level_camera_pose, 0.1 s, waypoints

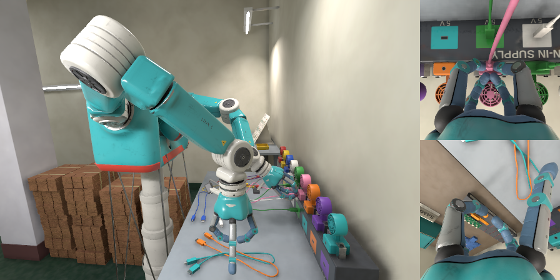R 40 333 446, -1 100 0, 99 1 -13, 13, tips 0 -13 111, 90 0 114, 0 13 111, -92 0 112. L 295 357 741, 77 62 -13, -31 55 78, 10, tips 0 16 121, 17 0 122, 0 -8 118, -8 0 117. Base. Camera 465, -1 19 98, 100 5 0
R510583361499600500599501487013t500500500i500500500m500500500r500500500 L574589435577562487469555578010t500500500i500500500m500500500r500500500 B500500500

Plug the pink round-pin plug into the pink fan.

Rt500501500i504500497r497500497 L574589435577563487469554578015t500501499i501500499m500496501r497500500 B499500500
